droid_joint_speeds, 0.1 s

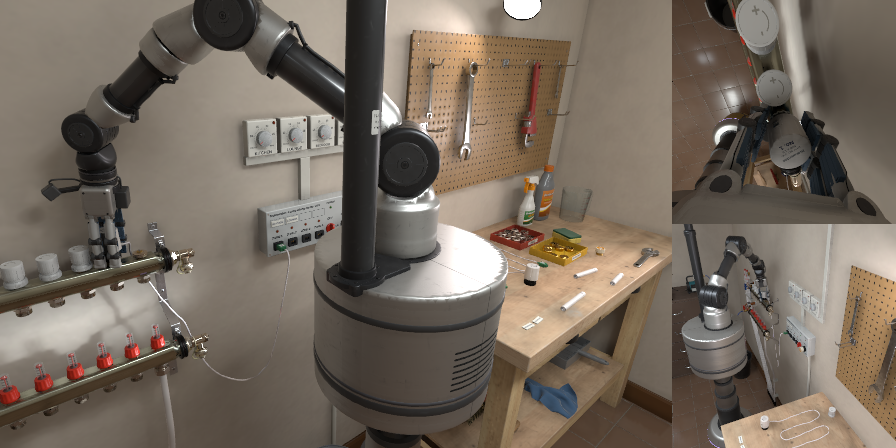R joints -47 47 83 -9 44 168, 450 404 308, 14 0 -99, 89 -43 13, 47. Torso joints 307. Camera -477 547 689, 73 -58 -36, -62 -79 2

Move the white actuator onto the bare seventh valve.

[0.00, 0.00, 0.00, 0.00, 0.00, 0.00, 0.61, 0.000]
